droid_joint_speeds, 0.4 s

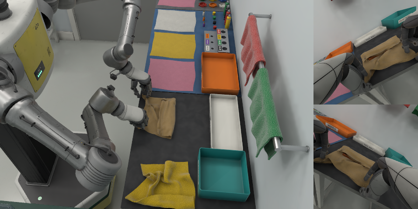R joints 62 38 -106 129 6 -88 127, 474 -32 20, 8 13 -99, 100 -6 7, 12, tips 15 31 134, 16 70 135, 7 47 80, -11 43 71. L joints 65 54 -92 130 -161 74 -69, 473 134 20, 7 -14 -99, -100 -2 -7, 13, tips 15 -30 134, 16 -71 136, 7 -47 80, -11 -43 72. Torso joints 702. Base. Camera 608 -766 1036, -5 64 -77, 100 7 0

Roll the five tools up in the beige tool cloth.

[-0.01, 0.00, 0.00, -0.01, 0.00, 0.00, 0.00, 0.88, 0.000, 0.000, 0.000, 0.000, 0.000, 0.000, 0.000, 0.000, 0.000, 0.000, 0.000, 0.000, 0.00, -0.01, 0.00, -0.01, -0.01, 0.00, 0.00, 0.87, 0.000, -0.003, 0.000, 0.000, 0.003, 0.000, 0.000, 0.000, 0.000, 0.000, 0.000, 0.000, 0.000, 0.000, 0.000, 0.000]
